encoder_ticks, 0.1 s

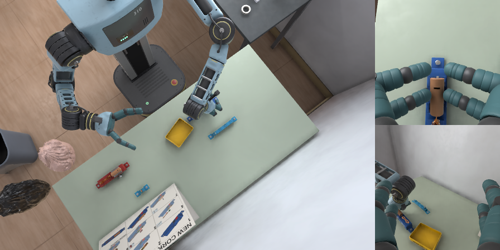R joints -17 23 33 144 -92 60 -125, 424 -222 330, 74 67 -8, 67 -74 4, 112, tips 19 -66 131, 19 66 131, -19 66 131, -19 -66 131. L joints 81 7 -110 71 -104 99 66, 482 121 49, -1 56 -83, 100 -1 -2, 13, tips 19 15 109, 19 -14 109, -19 -15 109, -19 15 109. Torso joints 691. Base. Camera 625 -145 1221, -11 8 -99, 62 78 0
1858,2310,2418,3685,1002,2734,629,112,19,-66,131,19,66,131,-19,66,131,-19,-66,131,2974,2125,798,2851,860,3178,2799,13,19,15,109,19,-14,109,-19,-15,109,-19,15,109,691,0,0,2048

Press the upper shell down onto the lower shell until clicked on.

1858,2309,2418,3685,1002,2734,628,112,19,-66,131,19,66,131,-19,66,131,-19,-66,131,2986,2136,800,2882,856,3181,2813,5,19,10,109,19,-9,109,-19,-10,109,-19,10,109,691,0,0,2048
